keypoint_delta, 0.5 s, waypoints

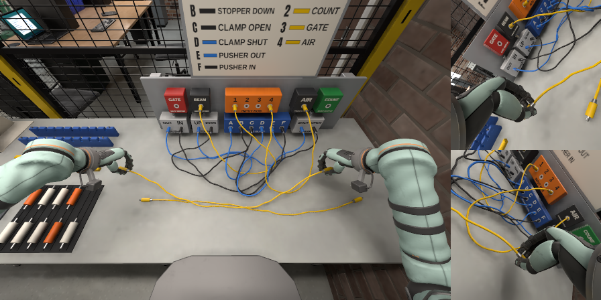R 317 454 280, 5 100 3, -39 -1 92, 6, tips 13 29 104, 20 47 105, 5 49 105. L -316 454 282, -5 100 2, -36 0 -93, 6, tips 13 -30 105, 20 -48 105, 6 -50 106. Base. Head 0 45. Camera 553, 0 78 62, 100 0 0

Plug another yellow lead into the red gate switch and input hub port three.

R487471518501499505502500492t502517494i498492497m500492496 L510470522499499504498500492t502480492i498509497m499510495 B500500500
